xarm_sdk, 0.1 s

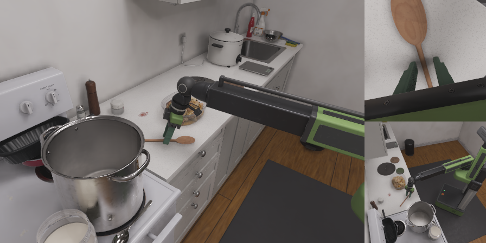R 573 711 940, 3 27 -96, -99 11 0, 35. Camera -253 837 1602, 80 -19 -57, -18 -98 6
arm.set_servo_cartesian([573.4, 711.4, 939.9, 180.0, 15.8, -96.4])
arm.set_gripper_position(272)

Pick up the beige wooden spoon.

arm.set_servo_cartesian([575.0, 713.0, 931.3, 180.2, 3.7, -96.3])
